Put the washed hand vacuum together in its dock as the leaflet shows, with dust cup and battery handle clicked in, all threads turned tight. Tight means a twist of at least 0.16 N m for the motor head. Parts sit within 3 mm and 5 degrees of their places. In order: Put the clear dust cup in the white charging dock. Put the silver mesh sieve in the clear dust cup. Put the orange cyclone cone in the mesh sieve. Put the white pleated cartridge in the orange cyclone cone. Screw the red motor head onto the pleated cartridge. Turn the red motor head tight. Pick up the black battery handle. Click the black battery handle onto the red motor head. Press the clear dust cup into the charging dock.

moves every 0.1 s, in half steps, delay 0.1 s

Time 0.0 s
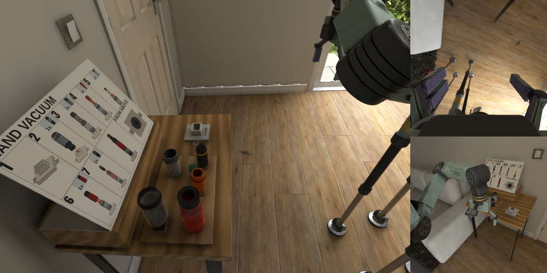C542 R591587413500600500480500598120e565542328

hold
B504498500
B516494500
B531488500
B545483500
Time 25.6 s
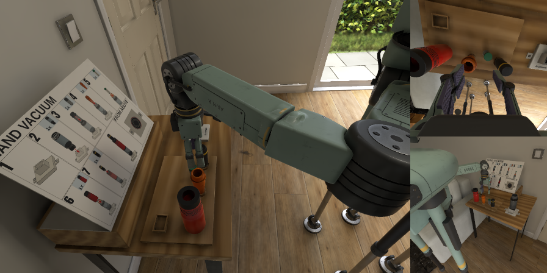C542 R486616355500600501493499600060e552560293

R500512485
hold
hold
hold
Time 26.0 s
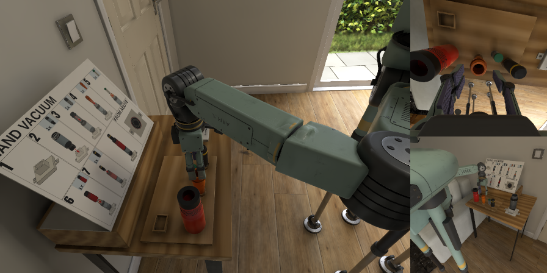C542 R486619350500600500494500600060e554562291

R500500500
R500506500
R500514500
R498524499
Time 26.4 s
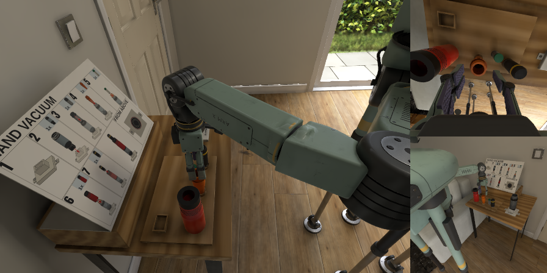C542 R486620350500600500494500600060e554562291

R498534499
R500534500
R500528500
R501518498
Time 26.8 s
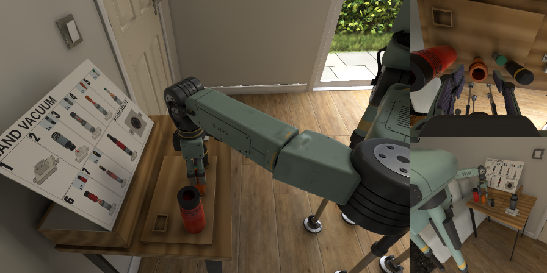C542 R486626350500600500494500600060e554565291

hold
hold
R499500502500500500474
hold
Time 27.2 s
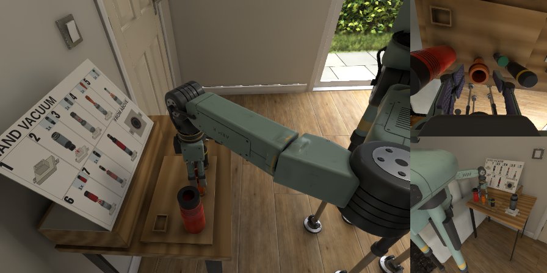C542 R486628350500600500494500600060e554566290

R500500500
hold
hold
hold
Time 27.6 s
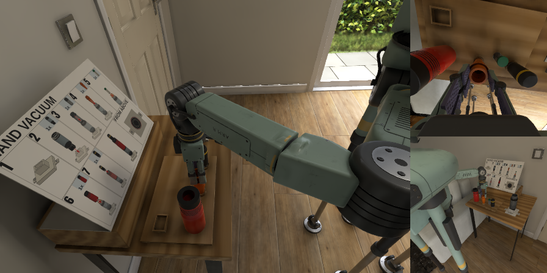C542 R486628350500600500494500600037e554566290

hold
R500500500500500500497
R500500500500500500497
R500500500500500500497
R500500500500500500497
R500500500500500500497
R500500500500500500497
R500500500500500500497
R500500500500500500497
R500500500500500500497
R500498500500500500497
R500490500500500500497
R500478500500500500497
R499460502500500500497
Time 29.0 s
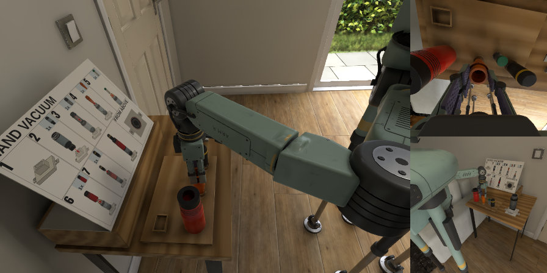C542 R486626350500600500494500600037e554566290

R500446504500500500497
R498424514500500500497
R498408528500500500497
R497402545500500500497
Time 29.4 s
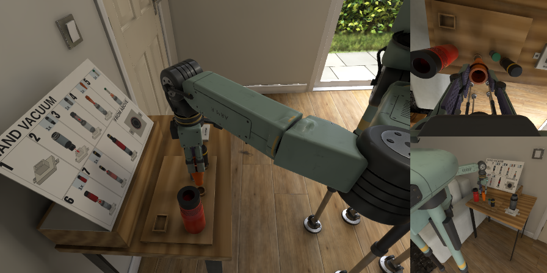C542 R486611353500600500494500600037e553557293

R495408559500500500497
R493418574500500500497
R493428584500500500497
R494436592
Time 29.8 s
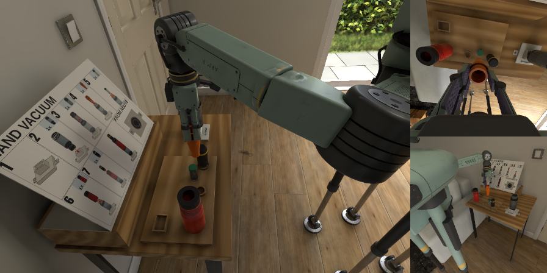C542 R485595365500600500494500600037e548550299

R493444598
R494452602500500500500
R493460604
R493466609e463472587
